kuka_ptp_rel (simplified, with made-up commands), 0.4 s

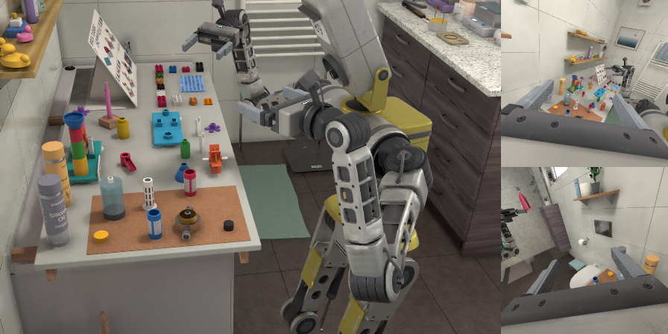R joints 15 56 59 115 -65 92 -14, 318 -381 461, 73 66 -15, 68 -73 5, 95. L joints 65 43 -2 116 -70 74 1, 365 145 543, 31 -95 -7, -95 -31 0, 110. Torso joints 459. Base. Camera 809 1097 1015, -34 -79 -51, -92 39 2

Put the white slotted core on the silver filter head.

R: PTP_REL {A1 -6.38, A2 -2.54, A3 -8.65, A4 0.04, A5 -13.38, A6 -3.39, A7 -3.86}
R: GRIP(87.5)
